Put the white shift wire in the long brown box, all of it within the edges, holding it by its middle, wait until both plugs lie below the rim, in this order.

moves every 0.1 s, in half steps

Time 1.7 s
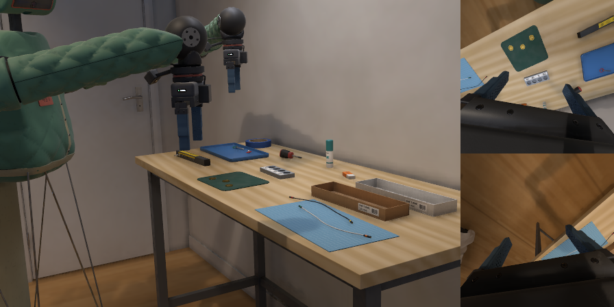C511 R479544519500600500515500599110e358513487 L503527672500600500515500599110e463486792

R498496502 L498498502
R508500506500508500500
R523508511500522500489
R545518517500530500500
R565526524500534500489
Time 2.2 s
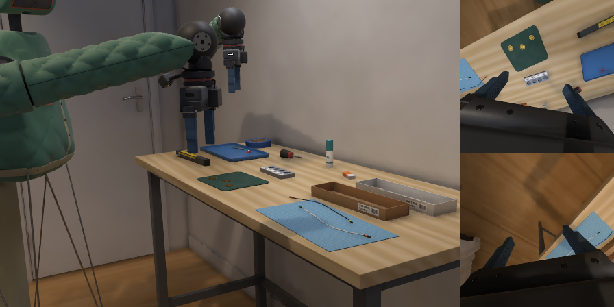C511 R486547521499600501531500595090e364514489 L503527672500600500515500599110e463486792

R580532529500534498500
R587534530498534498489
R589536531498534500500 L495496503
R589536533500532500488
R589538533500534498500 L497496503
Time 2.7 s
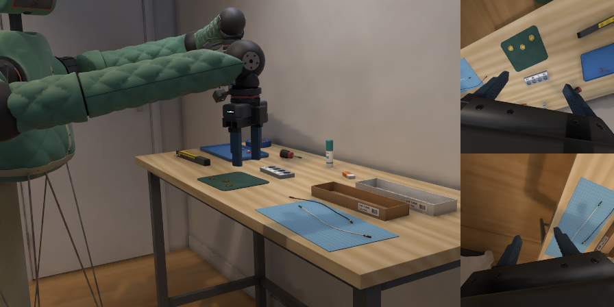C511 R510558528499600501559500581065e386518498 L503527672500600500515500599110e463486792

R589536531498534498489e593514557
R589536531498532498500
R591534533500532498489
R589538531500532498500
R587540532500534498489
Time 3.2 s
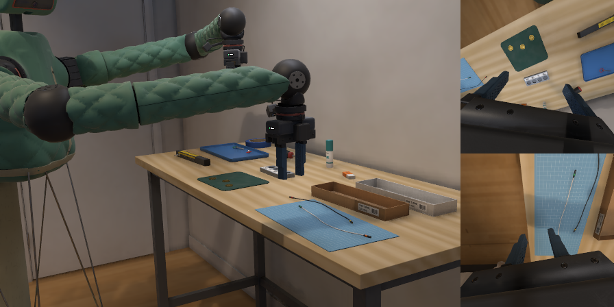C511 R535569536499600501581500559034e408521513 L503527672500600500515500599110e463486791

R580550529498534498500 L497496503
R574564526498534498500
R555574518498532498500
R536580512499532496500
R516570507499524496500
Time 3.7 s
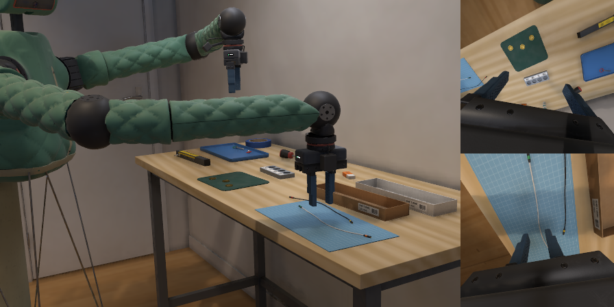C511 R551588541500600500595500532032e423528528 L503527672500600500515500599110e463486791

R505554503500512498500 L496496501
R498530502
R498508502
R498498502
hold
hold
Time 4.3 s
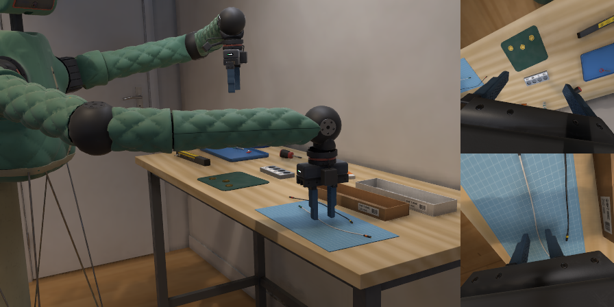C511 R551594542500600500596500529032e424532530 L503527672500600500515500599110e463486791

L498498502
hold
R495492503
hold
R497492503
hold
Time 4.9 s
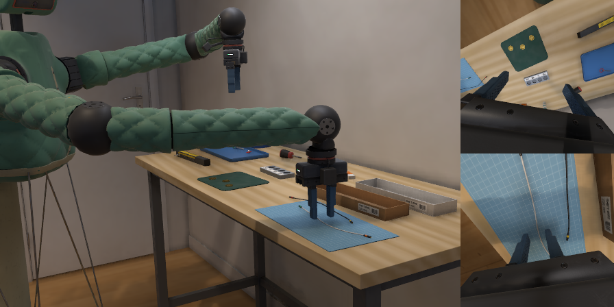C511 R551594542500600500596500529032e423532529 L503527672500600500515500599110e463486791

hold
hold
R498500502
R499504504
R499508504
R499508504
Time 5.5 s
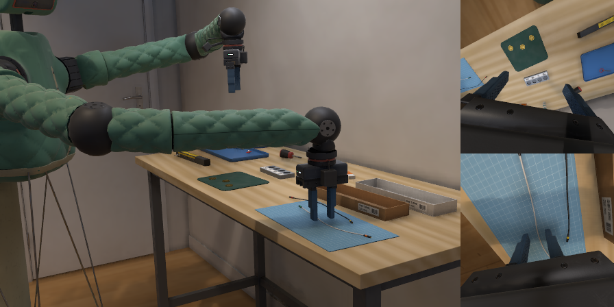C511 R551595542500600500596500529032e424532530 L503527672500600500515500599110e463486791

R499508504
R499506504
R498506502
R498508502
R497496503
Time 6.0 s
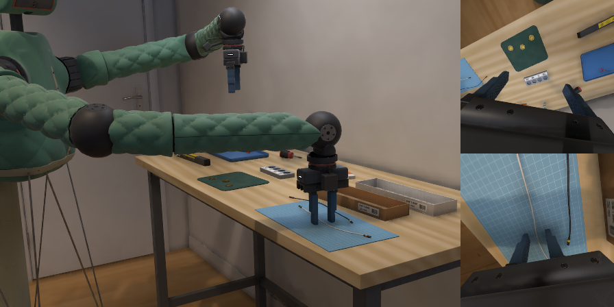C511 R551598542500600500596500529032e424533531 L503527672500600500515500599110e463486791

hold
hold
hold
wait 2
R498496500500500500495
hold
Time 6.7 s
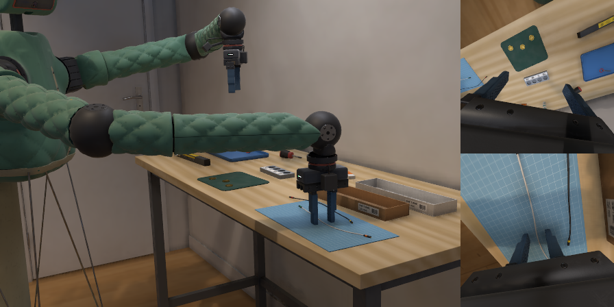C511 R551598542500600500596500529032e424533531 L503527672500600500515500599110e463486791

hold
R498496502498500500495
hold
R497496503500500500495
hold
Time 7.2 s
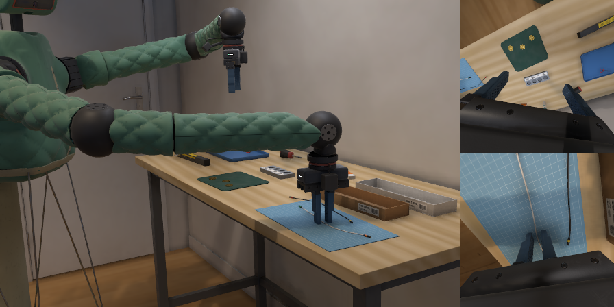C511 R551597542500600500596500529017e424533531 L503527672500600500515500599110e463486791

R497496503500500500495
R498496502
R498496502500500500497
hold
R498496502500500500497
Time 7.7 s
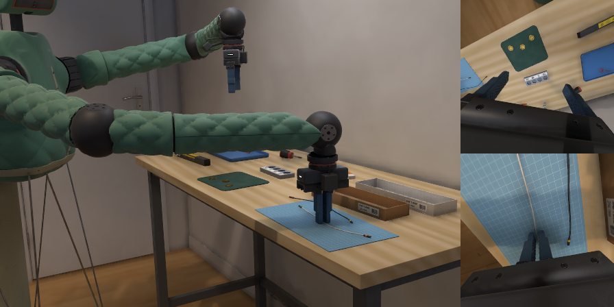C511 R551597542500600500596500529008e424533531 L503527672500600500515500599110e463486791

hold
R497496503500500498497
hold
hold
hold
hold
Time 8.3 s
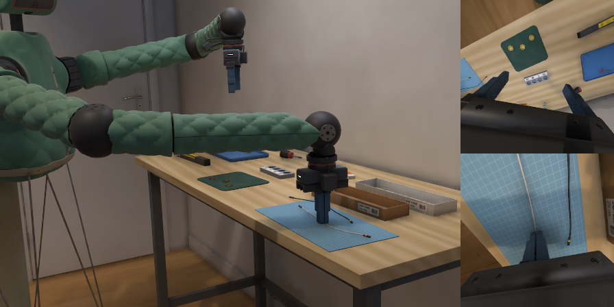C511 R551597542500600500596500529001e424533530 L503527672500600500515500599110e463486791

R498496502
hold
hold
R499496504
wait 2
R498494502
R498476502500500498500
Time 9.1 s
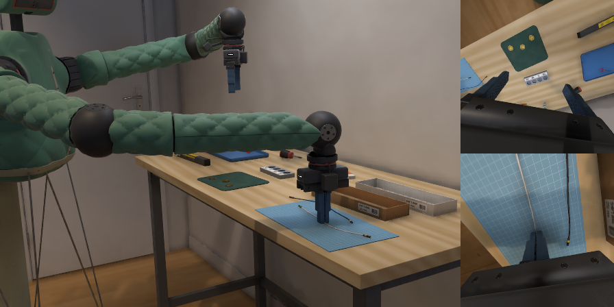C511 R552597543500600500596500529001e424533531 L503527672500600500515500599110e463486791

R498452502501500494500
R496420501503500487500
R497400503505500485500
R498390500505500485500
R499400504505500487500
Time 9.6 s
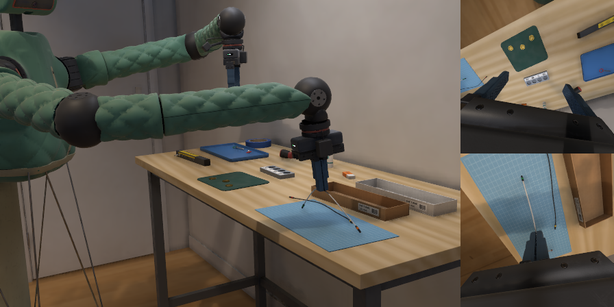C511 R551575542512599503595488529001e419526524 L503527672500600500515500599110e463486792

R504410509504500489500
R510426516503498493500
R519442529502496498500
R527458539500494500500 L499498504
R539474557500490500500
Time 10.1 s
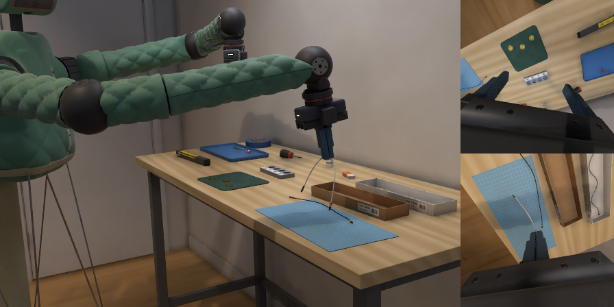C511 R557560549516599505593483532001e422520526 L503527672500600500515500599110e463486792

R547484563500490498500
R556492576500488498500
R559494579500486500500 L496496501
R556496576500486500500
R550496569500488498500
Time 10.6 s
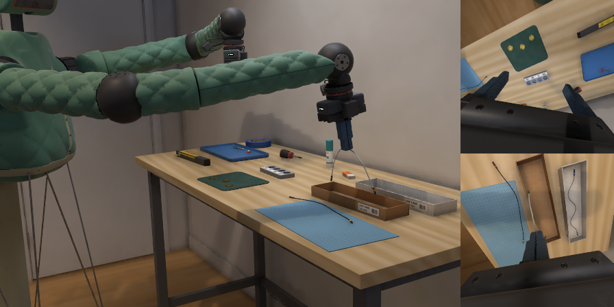C511 R573559568515599508589483543001e436517544 L503527672500600500515500599110e463486791

R542496560498490498500
R530496544498494500500
R520496532500496500500
R508496519
R502496508500498498500
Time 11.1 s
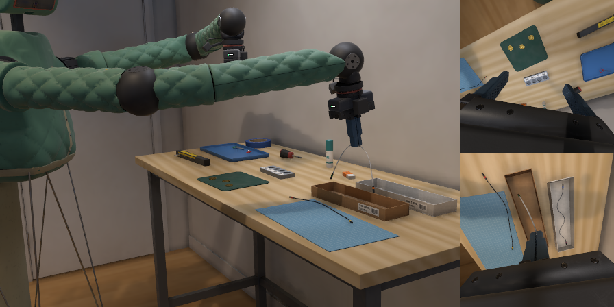C511 R580559577514599508587484547001e444515558 L503527672500600500515500599110e463486791

R498496502
hold
hold
R496496501
hold
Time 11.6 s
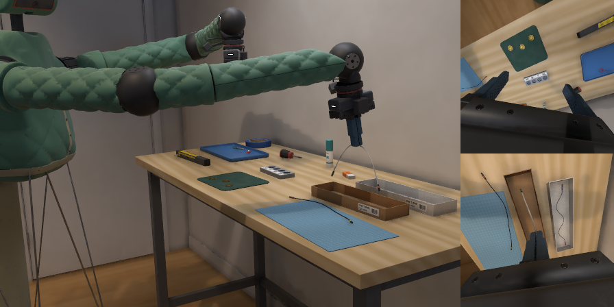C511 R580559578515599508586483548001e445515558 L503527672500600500515500599110e463486792

hold
hold
hold
R496514501
R496532499
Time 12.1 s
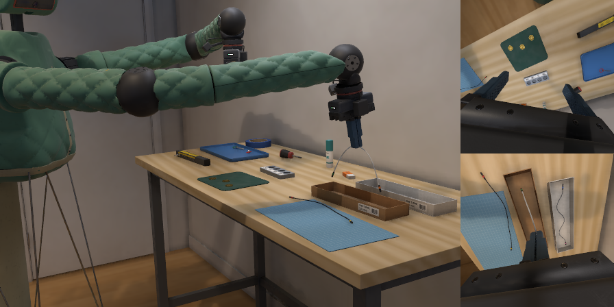C511 R580561577515599508586483548001e444515558 L503527672500600500515500599110e463486791

R496550499502500500500
R496558499
R496562499
R496564501
R497564503
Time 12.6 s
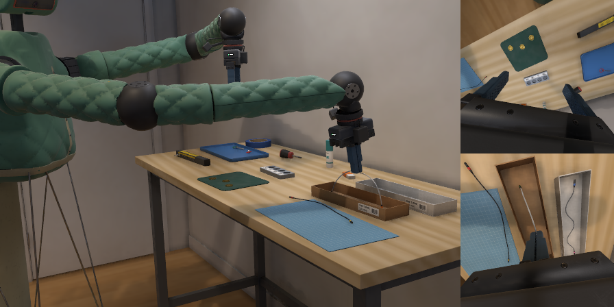C511 R580578577515599509586483548001e444523558 L503527672500600500515500599110e463486791

R497564503
R494564501
R496558501
R496552501
R496540501
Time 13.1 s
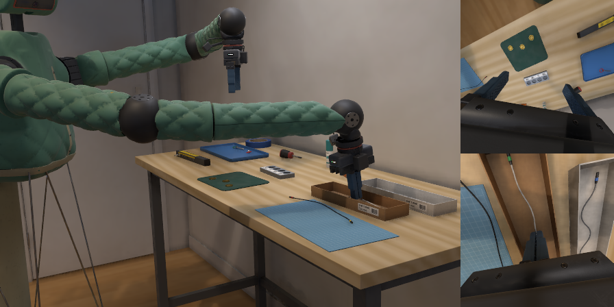C511 R580595577515599509586483548001e444531560 L503527672500600500515500599110e463486791

R494518499
hold
R496494501
hold
R496496501500500500520
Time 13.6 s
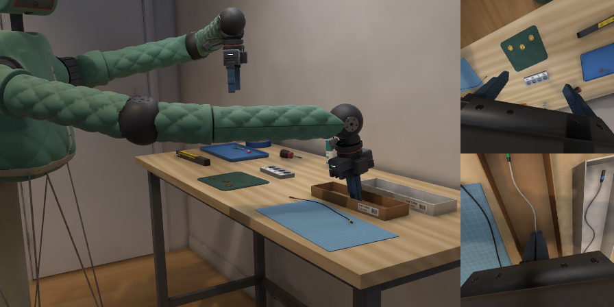C511 R579596577515598509586483548001e444533560 L503527672500600500515500599110e463486792

R496496501
hold
hold
R496494501
R496480501
